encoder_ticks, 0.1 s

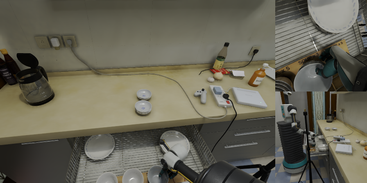R joints -20 30 88 35 -67 87, 228 -377 625, 2 67 -75, 1 -75 -67, 35, tips 15 22 124, 21 72 125, 4 72 125, -13 72 122, -28 74 109. Torso joints 373. Base. Head -38 37. Camera 69 -58 1487, 62 -49 -62, -61 -79 1
1824,2387,3055,2447,1290,3042,35,15,22,124,21,72,125,4,72,125,-13,72,122,-28,74,109,373,0,0,2048,1617,2468

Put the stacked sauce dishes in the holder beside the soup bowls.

1827,2386,3052,2446,1289,3041,35,15,22,124,21,72,125,4,72,125,-13,71,122,-28,74,110,373,0,0,2048,1618,2468
